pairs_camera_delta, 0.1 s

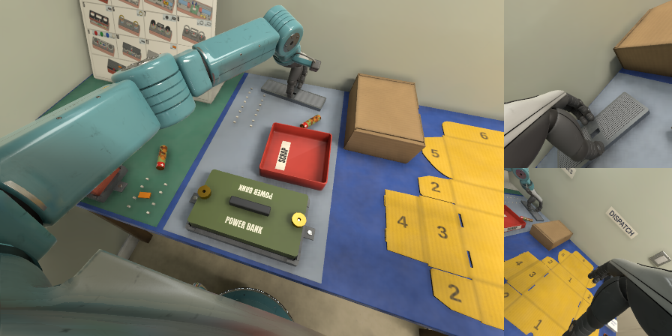R 494 100 122, 0 55 84, 31 -79 52, 96, tips 15 -12 123, 21 106 124, 4 106 125. L 127 -239 634, 3 56 83, -47 74 -49, 41, tips 15 -19 124, 24 -73 125, 7 -75 125. Base. Head 18 57. Camera 425, 0 -55 -84

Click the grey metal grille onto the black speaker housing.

R: position x=+0 y=+0 z=+0 | L: position x=+0 y=-1 z=-1 rotation rx=-0.1 ry=+0.0 rz=+0.0 grip=-15 thumb thumb_x=+1 thumb_y=-15 thumb_z=-3 index index_x=-1 index_y=+6 index_z=-1 middle middle_x=+0 middle_y=+8 middle_z=-2 | base forward=+0 left=+0 turn_left=+0.0
